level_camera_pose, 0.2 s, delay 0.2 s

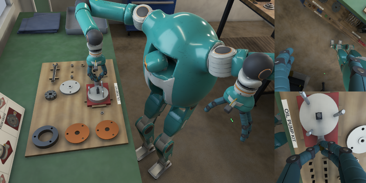R -154 739 850, 0 100 0, -99 0 -17, 1, tips 0 -10 145, 12 8 147, -12 9 147. L 341 557 450, -1 100 -1, -66 0 75, 126, tips 0 75 145, 12 -74 147, -12 -74 147. Base. Camera 822, 5 69 72, 100 -7 0
R462685462500600500401500483001t500500500i500500500m500500500 L585639363499600499434500575126t500500500i500500500m500500500 B500500500

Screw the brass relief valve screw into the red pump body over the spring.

R461684462500600500418500558000t500509496i500493497m500491496
